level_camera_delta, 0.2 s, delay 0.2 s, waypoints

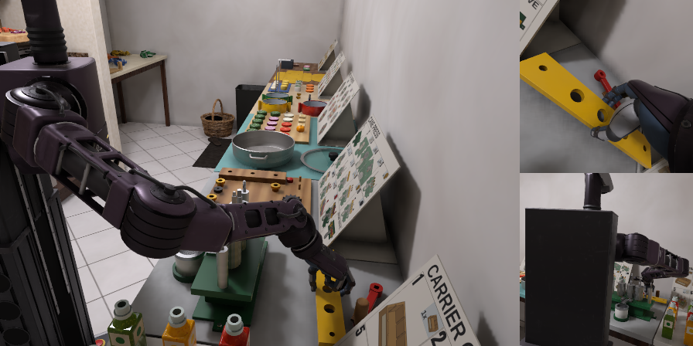R 155 547 587, 0 100 0, 99 0 -11, 44, tips 13 11 105, 21 68 106, 6 68 106, -8 33 50, -18 34 44. Base. Camera 1408, 1 43 90, 100 -2 0

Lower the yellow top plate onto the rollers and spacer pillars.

R483387510500473500485t503537489i498481497m499481494r500501499l500500500 B500500500
